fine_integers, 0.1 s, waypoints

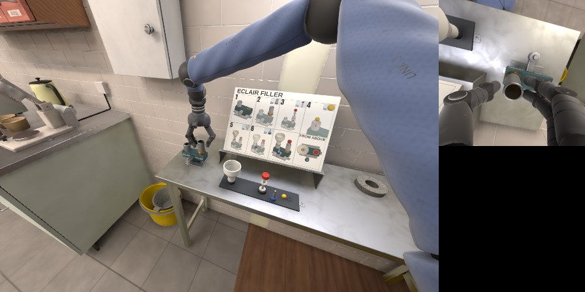R 783 176 130, 0 0 -100, 10 100 0, 44, tips 0 -34 177, 15 32 178, -15 33 178. Camera 145 8 563, 82 9 -57, 11 -99 0
78349,17572,12998,1520,31363,-3,4418,0,-3415,17671,1517,3236,17841,-1517,3268,17824

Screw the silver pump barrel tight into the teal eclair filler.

78446,17574,13095,-5848,30857,22,4384,0,-3492,17662,1517,3209,17851,-1517,3236,17820
